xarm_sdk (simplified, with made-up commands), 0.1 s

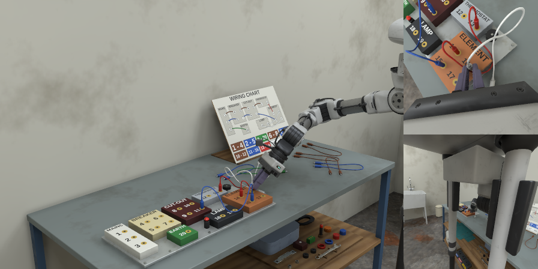R 542 488 62, 32 55 -77, 86 -51 0, 10. Base. Camera -545 1742 772, 70 -65 -30, -68 -73 -2
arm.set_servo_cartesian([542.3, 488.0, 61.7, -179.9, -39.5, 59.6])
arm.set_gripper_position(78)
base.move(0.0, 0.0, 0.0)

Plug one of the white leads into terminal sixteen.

arm.set_servo_cartesian([543.1, 488.9, 45.9, -179.6, -38.5, 59.4])
arm.set_gripper_position(0)
base.move(0.0, 0.1, 0.0)
